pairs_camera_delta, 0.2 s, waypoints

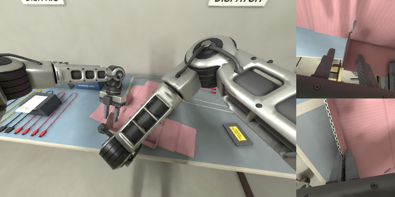R -76 168 458, 0 20 98, 36 -92 19, 3. L -176 91 498, -19 95 26, 93 26 -27, 41. Base. Head 0 45. Camera 482, 0 -71 -70

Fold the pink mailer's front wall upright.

R: position x=+3 y=+3 z=+8 rotation rx=-3.0 ry=-0.3 rz=+1.1 grip=-3 | L: position x=+6 y=-46 z=-5 rotation rx=+4.5 ry=+5.7 rz=+0.0 grip=+10
